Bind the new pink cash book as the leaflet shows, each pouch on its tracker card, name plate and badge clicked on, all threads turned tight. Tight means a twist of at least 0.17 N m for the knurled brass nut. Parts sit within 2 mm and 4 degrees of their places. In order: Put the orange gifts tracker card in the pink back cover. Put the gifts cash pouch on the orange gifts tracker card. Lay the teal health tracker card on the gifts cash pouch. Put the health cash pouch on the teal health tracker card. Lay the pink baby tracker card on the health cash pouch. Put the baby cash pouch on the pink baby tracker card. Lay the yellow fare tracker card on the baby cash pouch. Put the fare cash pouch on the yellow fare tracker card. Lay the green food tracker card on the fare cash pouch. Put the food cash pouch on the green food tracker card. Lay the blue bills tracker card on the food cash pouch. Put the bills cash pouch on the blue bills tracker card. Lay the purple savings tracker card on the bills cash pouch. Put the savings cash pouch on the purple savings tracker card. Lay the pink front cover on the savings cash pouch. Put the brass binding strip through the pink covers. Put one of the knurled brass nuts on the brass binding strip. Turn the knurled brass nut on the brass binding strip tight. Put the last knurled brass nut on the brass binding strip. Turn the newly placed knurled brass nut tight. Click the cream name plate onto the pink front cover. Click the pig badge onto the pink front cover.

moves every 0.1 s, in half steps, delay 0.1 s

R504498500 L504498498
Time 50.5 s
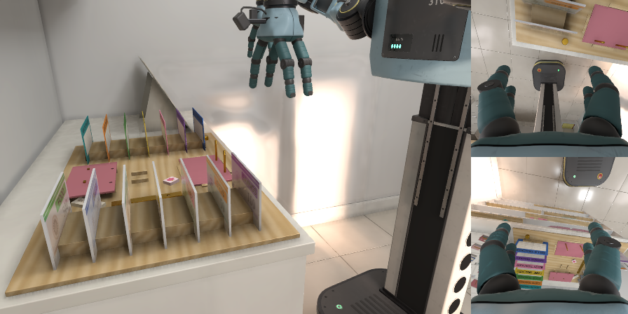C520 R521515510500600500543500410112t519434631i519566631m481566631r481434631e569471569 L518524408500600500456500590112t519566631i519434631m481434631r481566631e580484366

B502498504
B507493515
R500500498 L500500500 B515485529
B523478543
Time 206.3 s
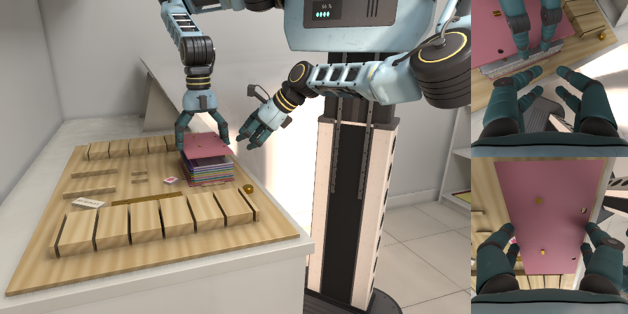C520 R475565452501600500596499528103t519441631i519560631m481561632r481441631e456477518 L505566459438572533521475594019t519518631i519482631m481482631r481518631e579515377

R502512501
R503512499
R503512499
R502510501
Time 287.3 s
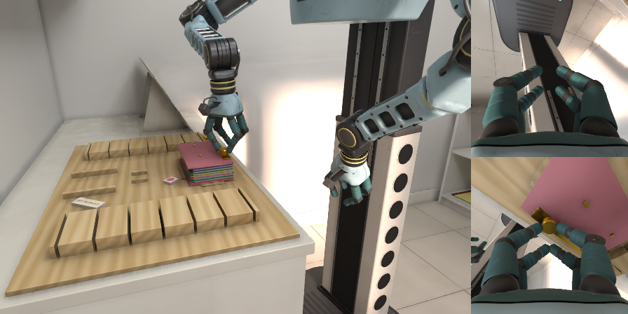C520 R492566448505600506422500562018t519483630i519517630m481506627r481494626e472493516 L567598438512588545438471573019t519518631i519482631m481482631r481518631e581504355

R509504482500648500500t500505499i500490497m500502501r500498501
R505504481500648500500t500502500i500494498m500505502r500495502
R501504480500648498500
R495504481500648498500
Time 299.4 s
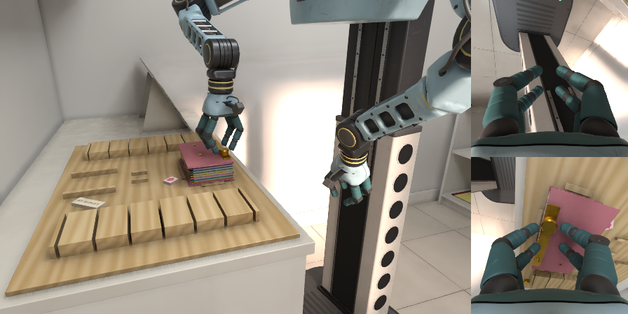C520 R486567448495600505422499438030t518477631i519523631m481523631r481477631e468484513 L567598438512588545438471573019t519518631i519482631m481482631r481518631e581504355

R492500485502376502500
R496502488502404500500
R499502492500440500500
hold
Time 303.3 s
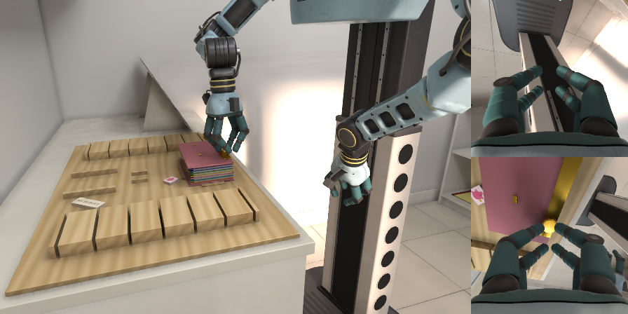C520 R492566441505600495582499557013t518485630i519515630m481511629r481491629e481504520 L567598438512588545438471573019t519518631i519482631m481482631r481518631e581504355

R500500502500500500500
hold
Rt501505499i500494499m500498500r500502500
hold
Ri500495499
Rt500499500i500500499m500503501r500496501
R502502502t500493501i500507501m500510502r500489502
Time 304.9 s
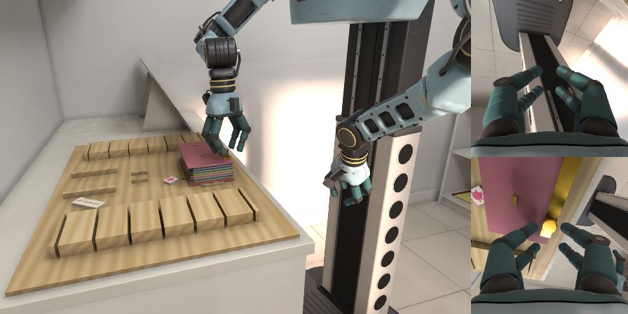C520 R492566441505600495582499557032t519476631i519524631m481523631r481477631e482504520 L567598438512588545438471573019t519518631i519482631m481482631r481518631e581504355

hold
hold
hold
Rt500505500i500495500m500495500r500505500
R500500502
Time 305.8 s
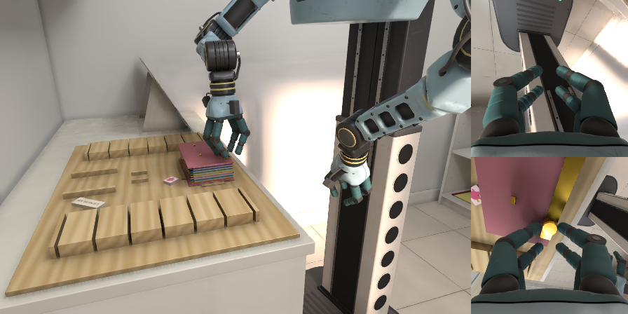C520 R492568441505600494582499557022t519481631i519519631m481517631r481483631e482505520 L567598438512588545438471573019t519518631i519482631m481482631r481518631e581504355

Rt500499500m500495500r500505500
Rm500495500r500505500
Rm500495500r500505500
Rm500495500r500505500
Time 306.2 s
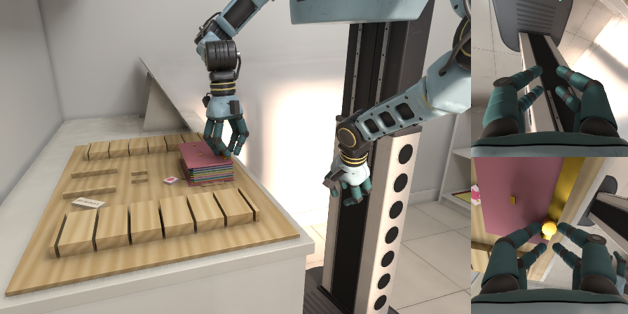C520 R492568441505600494582499557023t519480631i519520631m481511631r481489631e482505520 L567598438512588545438471573019t519518631i519482631m481482631r481518631e581504355

Rm500495500r500505500
Rm500495500r500505500
Rt500509497i500486495m500488494r500512494
Rt500524489i500465481m500469478r500531478
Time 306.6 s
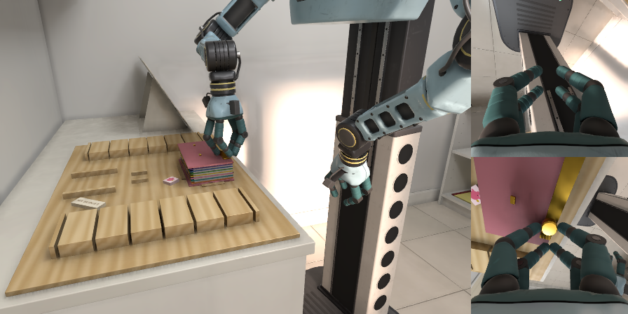C520 R492568441505600494582499557021t519481631i519519631m481506631r481494631e482505520 L567598438512588545438471573019t519518631i519482631m481482631r481518631e581504355

Rt500535478i500452462m500457457r500543457
Rt500536476i500451457m500456453r500544453
hold
R502496500500506500500
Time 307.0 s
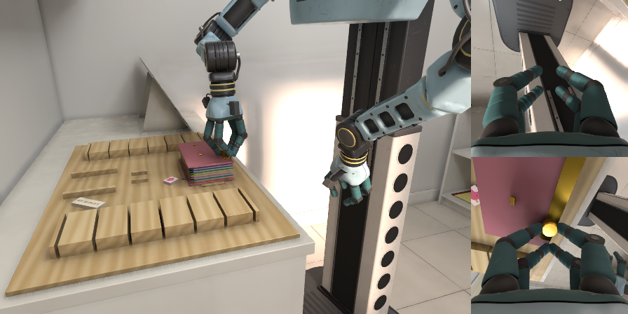C520 R492568441505600494582499558016t519484629i519517630m481504630r481496630e482505520 L567598438512588545438471573019t519518631i519482631m481482631r481518631e581504355

R500496500500514500500
R498498498500522500500i500451456
R498498498500528500500
R498498498500530500500
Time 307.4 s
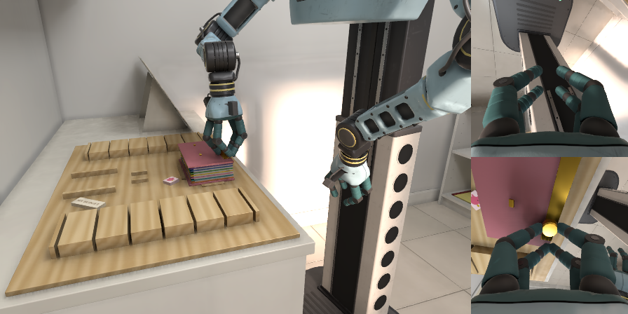C520 R491568441505600494587499549016t519484629i519517630m481504630r481496630e483505520 L567598438512588545438471573019t519518631i519482631m481482631r481518631e581504355

R498496500500532502500
R496496501500532502500
R496496501500532502500
R496496501500532500500
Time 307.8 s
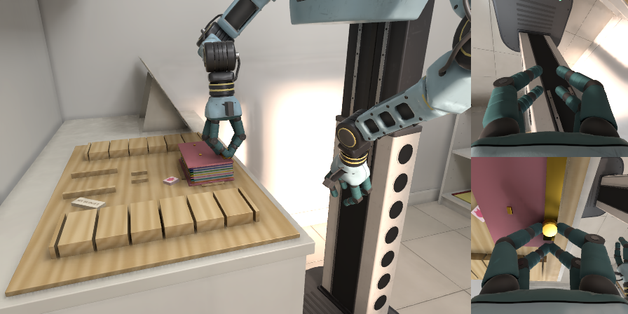C520 R491568440504600493594499534016t519484629i519517630m481504630r481496630e484506520 L567598438512588545438471573019t519518631i519482631m481482631r481518631e581504355

R498496500500532500500
R496496501500532500500
R498496500500532502500
R498498500500532502500
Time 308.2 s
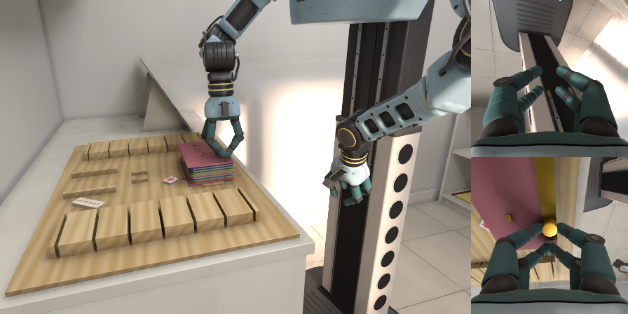C520 R490568440503600492599498514016t519484629i519517630m481504630r481496630e485508521 L567598438512588545438471573019t519518631i519482631m481482631r481518631e581504355

R496498501500532502500
R496496501500532500500
R496496501500532500500
R496496503500530500500
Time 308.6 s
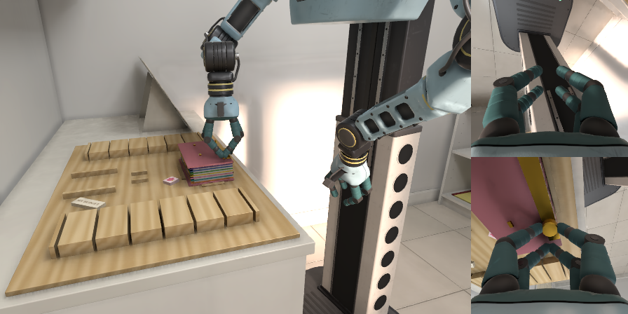C520 R489568440501600492600498495016t519484629i519517630m481504630r481496630e487509521 L567598438512588545438471573019t519518631i519482631m481482631r481518631e581504355

R496496503500528502500
R498496502500520502500
hold
hold
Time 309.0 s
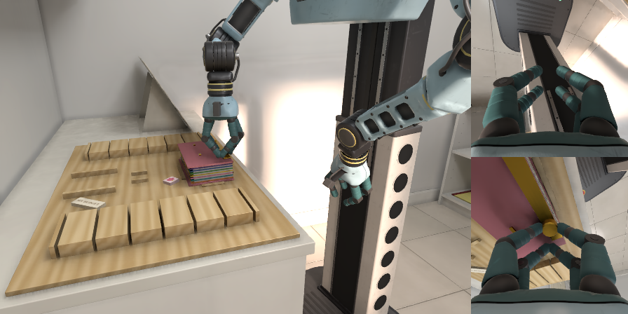C520 R488568440500600492598499482016t519484629i519517630m481504630r481496630e488510521 L567598438512588545438471573019t519518631i519482631m481482631r481518631e581504355

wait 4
R500494502
Rt500534478i500451455
hold
hold
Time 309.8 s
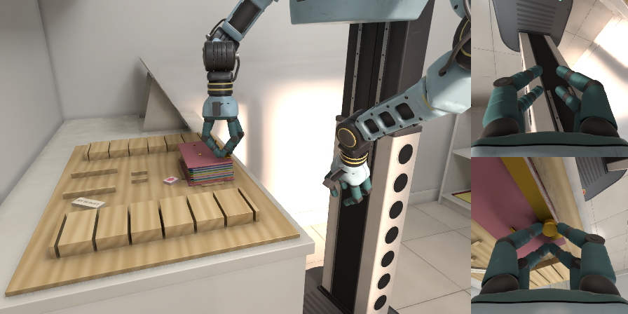C520 R488568440500600492598499482016t519484629i519517630m481504630r481496630e488510521 L567598438512588545438471573019t519518631i519482631m481482631r481518631e581504355

Rt499525487i500460473m500465471r500535471
Rt500508497i500486495m500488494r500512494
Rt500499500i500501500m500501500r500499500
Rt500497500i500503500m500503500r500497500
Rt500495500i500504500m500506500r500494500
Rt500491500i500506499m500515500r500485500
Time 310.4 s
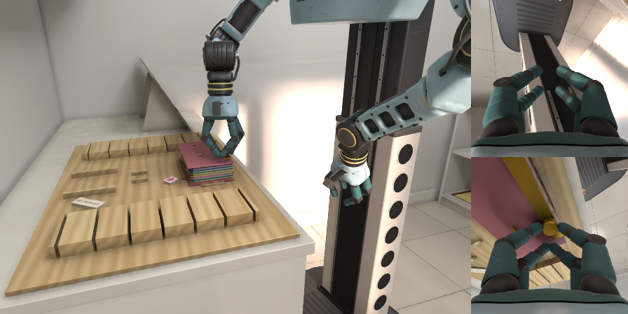C520 R488568440499600492598499482022t519482630i519520631m481507630r481493630e488510521 L567598438512588545438471573019t519518631i519482631m481482631r481518631e581504355

Rt500492501i500507500m500515501r500485501
Rt500498501i500503500
R502500502500498500500i500499500
R504500501500484500500m500503500
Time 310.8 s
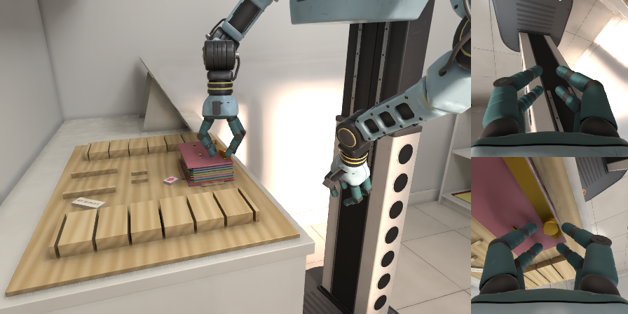C520 R488567440499600492598499482035t519475631i519526631m481521631r481479631e488510521 L567598438512588545438471573019t519518631i519482631m481482631r481518631e581504355

R508498501500466500500
R510498500500444500500r500499500
R512498500500426500500
R513500504500414500500
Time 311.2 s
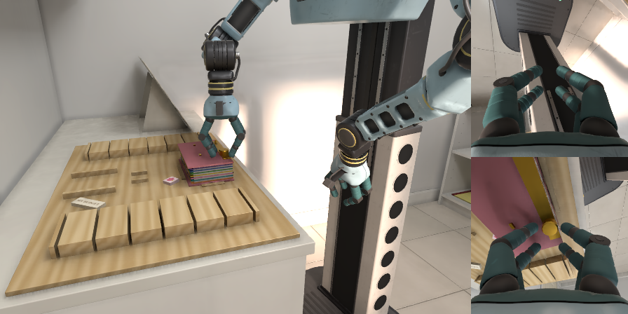C520 R489567440501600492600499498032t519476631i519524631m481523631r481477631e486509521 L567598438512588545438471573019t519518631i519482631m481482631r481518631e581504355

R513500506500414500500
R513500506500424500500
R509498505500442500500
R507498503500464500500
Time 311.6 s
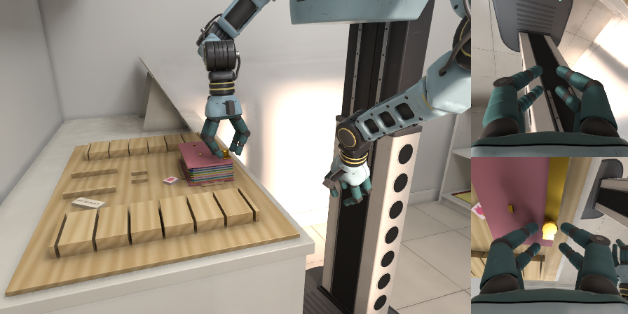C520 R491568441505600494587499548032t519476631i519524631m481523631r481477631e482505520 L567598438512588545438471573019t519518631i519482631m481482631r481518631e581504355

hold
R502500502
hold
hold
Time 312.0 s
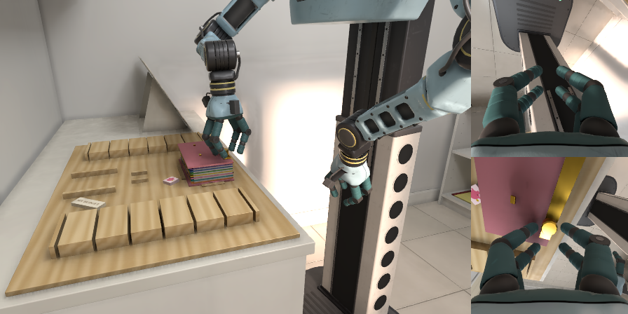C520 R492568441505600494581499558032t519476631i519524631m481523631r481477631e482505520 L567598438512588545438471573019t519518631i519482631m481482631r481518631e581504355

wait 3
R502500502
hold
hold
Rt500504500i500495500m500495500r500505500
R500500500
Rt500504500m500495500r500505500
Rt500504500i500495500m500495500r500505500
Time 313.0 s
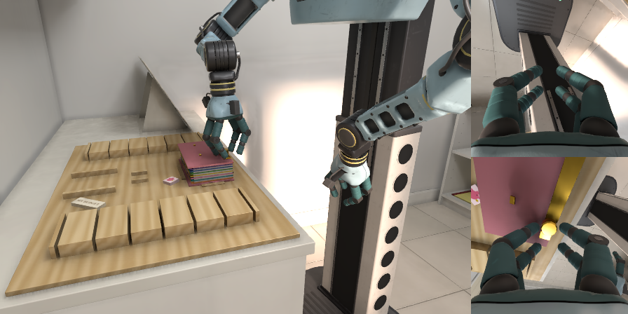C520 R492568441505600494582499558026t519479631i519521631m481521631r481480631e482505520 L567598438512588545438471573019t519518631i519482631m481482631r481518631e581504355

Rt500504500i500495500m500495500r500505500
Rt500504500i500501500m500495500r500505500
Rt500499500i500501500m500495500r500505500
Rm500495500r500505500
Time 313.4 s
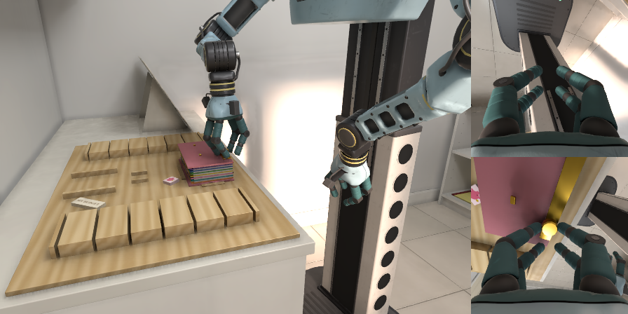C520 R492568441505600494582499558021t519482631i519519632m481515631r481485631e482505520 L567598438512588545438471573019t519518631i519482631m481482631r481518631e581504355

Rm500495500r500505500
Rm500495500r500505500
Rm500495500r500505500
Rm500495500r500505500
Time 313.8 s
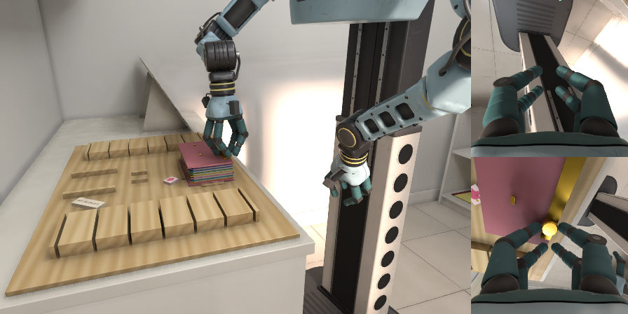C520 R492568441505600494582499558024t519480631i519521631m481509631r481491631e482505520 L567598438512588545438471573019t519518631i519482631m481482631r481518631e581504355

Rt500508497i500486495m500488494r500512494
Rt500524489i500464481m500469478r500531478
Rt500502500i500495499m500495498r500505498
R502498502t500516493i500474487m500475484r500526484
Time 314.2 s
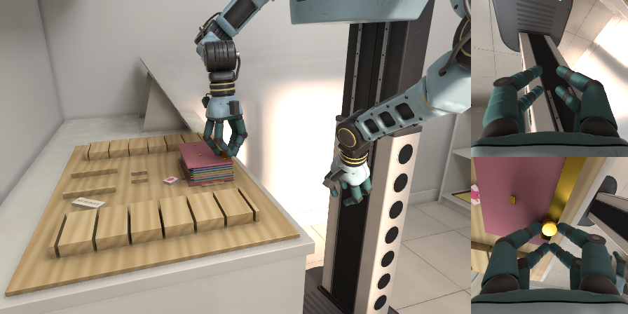C520 R492568441505600494582499558018t519483630i519517631m481505630r481495630e482505520 L567598438512588545438471573019t519518631i519482631m481482631r481518631e581504355

Rt500529484i500457469m500460465r500540464
Rt499536476i500451456m500454451r500546450
R502496502500502500500i500452457r500545451
R500496500500508500500i500452457
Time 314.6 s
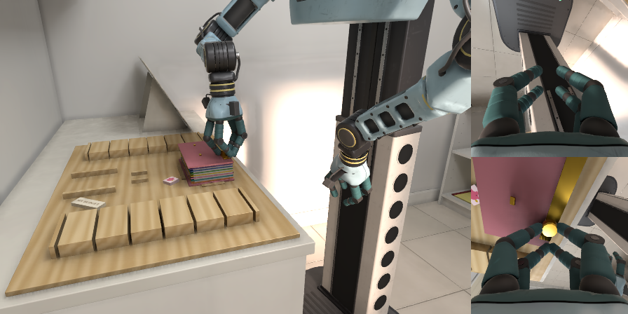C520 R492568441506600494582499558016t518484629i519516630m481504630r481496630e482505520 L567598438512588545438471573019t519518631i519482631m481482631r481518631e581504355

R500496500500514500500t501534478
R500498498500522500500
R498498498500526500500
R498498500500530500500
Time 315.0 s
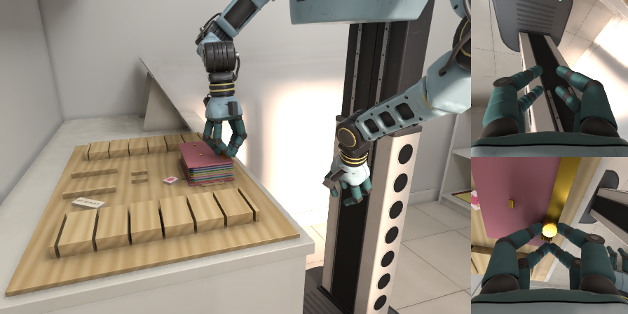C520 R491568441505600494586499551016t519484629i519516630m481504630r481496630e482505520 L567598438512588545438471573019t519518631i519482631m481482631r481518631e581504355

R496496501500532500500
R496496501500532502500
R496496501502532502500
R498498500502532500500
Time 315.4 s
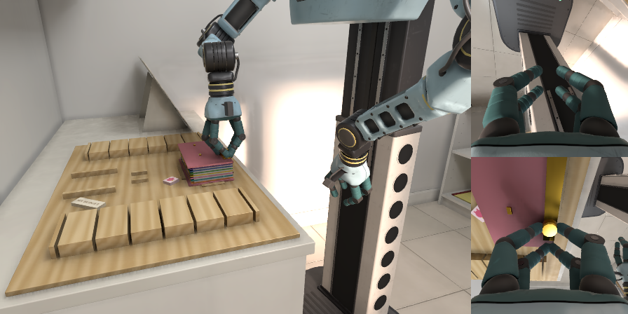C520 R491568440504600493594499534016t520484629i519516630m481504630r481496630e484506521 L567598438512588545438471573019t519518631i519482631m481482631r481518631e581504355

R496498501500532500500
R496496501500532500500
R496496501500532502500
R498498500500532502500
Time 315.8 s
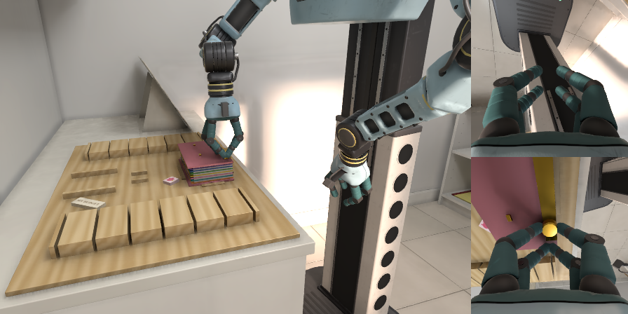C520 R490568440503600492599498514016t520484629i519516630m481504630r481496630e485508521 L567598438512588545438471573019t519518631i519482631m481482631r481518631e581504355

R496498501500532500500
R496496501500532500500
R496496501500532500500
R496498503500532500500
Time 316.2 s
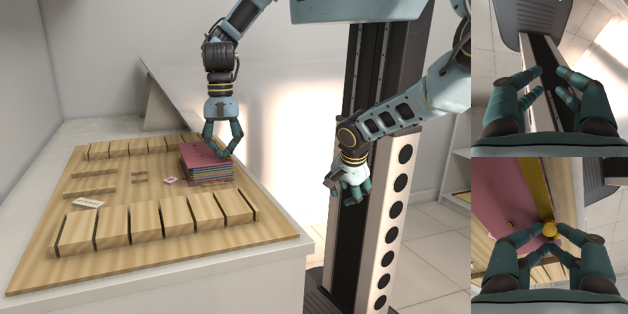C520 R489568440502600492600498495016t520485629i519516630m481504630r481496630e487509521 L567598438512588545438471573019t519518631i519482631m481482631r481518631e581504355

R496496503500530500500
hold
R500498502502510502500
hold
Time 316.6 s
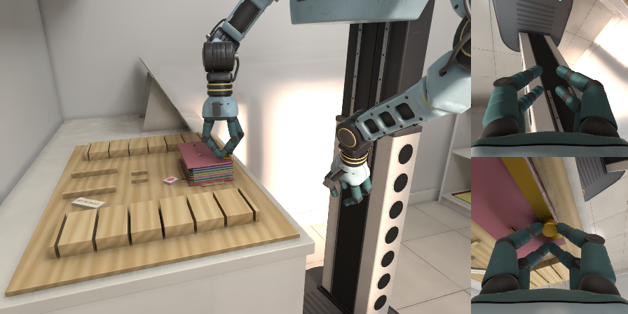C520 R488568440500600492598498482016t520485629i519516630m481504630r481496630e488510521 L567598438512588545438471573019t519518631i519482631m481482631r481518631e581504355

hold
R500496502500500500500
hold
hold
Rt499532480i500453459m500456455r500544454
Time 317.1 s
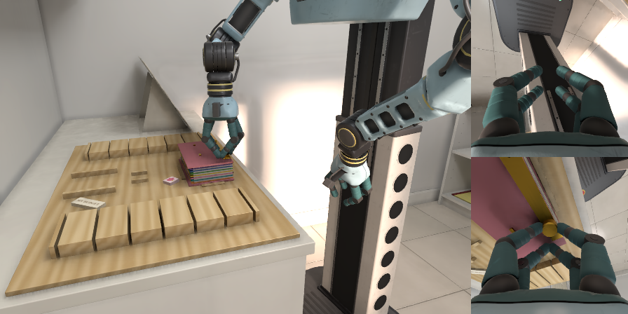C520 R488568440500600492598498482016t520485629i519516630m481504630r481496630e488510521 L567598438512588545438471573019t519518631i519482631m481482631r481518631e581504355

Rt499517493i500472486m500474483r500527483
Rt500499500i500501500m500501500r500499500
Rt500498500i500502500m500502500r500498500
Rt501496500i500504500m500504500r500496500
Rt500491501i500507500m500514500r500486500
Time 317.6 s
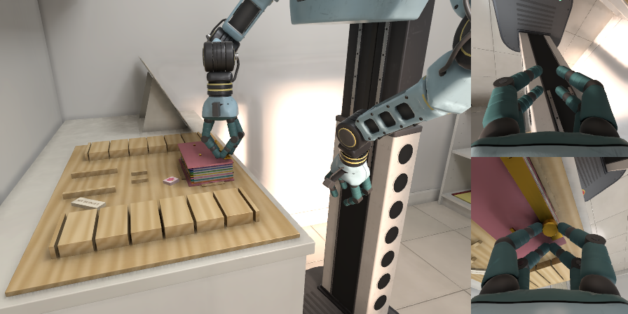C520 R488568440500600492598498482022t519482630i519520631m481507631r481493631e488510521 L567598438512588545438471573019t519518631i519482631m481482631r481518631e581504355

Rt500490501i500507499m500515500r500485500
R502500500t499495501i500505500m500513500r500487500
Rt499501501i500499500
R502500502500492500500m500504500r500496500
